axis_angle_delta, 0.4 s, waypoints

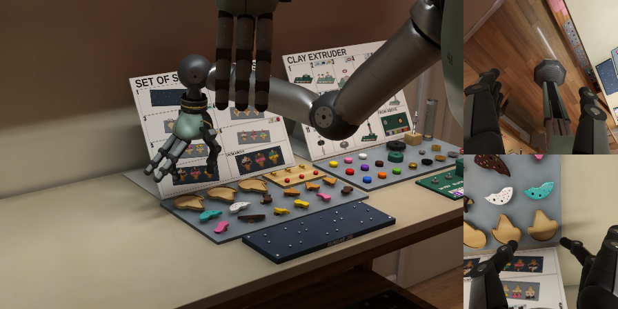R 568 -510 96, 1 0 -100, 81 59 0, 71, tips 0 -49 145, 23 103 129, 0 40 146, -23 103 129. L 449 186 507, 0 0 -100, 0 -100 0, 126, tips 0 76 145, 23 -74 147, 0 -74 147, -23 -74 147. Base. Camera 434 1120 765, 3 -93 -36, -100 -4 4

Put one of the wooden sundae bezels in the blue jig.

right position: 0.4 -0.2 -2.3; rotation: -0.02 0.00 1.00 37.7; gripper: 7.1; thumb: 0.0 0.4 0.0; index: 0.0 0.0 0.1; middle: 0.0 0.4 0.0; ring: 0.0 0.0 0.1
left position: 0.0 0.0 0.0; rotation: -0.05 -0.85 0.52 0.1
base: 0.0 0.0 0.0
